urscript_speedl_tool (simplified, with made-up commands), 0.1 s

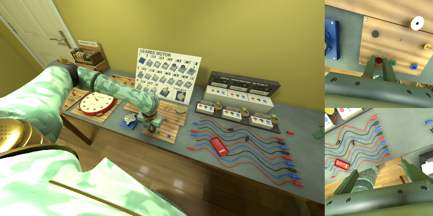R 526 298 128, 0 100 0, 87 0 -49, 110. L -57 511 304, 0 100 0, 94 0 -33, 20. Base. Camera 531, 0 74 67, 100 0 0

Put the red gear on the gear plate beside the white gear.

right: speedl(in_tool([0.000, 0.000, 0.000, 0.00, 0.00, 0.00]), a=5)
right: rq_move(0)
left: speedl(in_tool([0.000, 0.000, 0.000, 0.00, 0.00, 0.00]), a=5)
left: rq_move(254)
set_base([0.000, 0.000, 0.00])
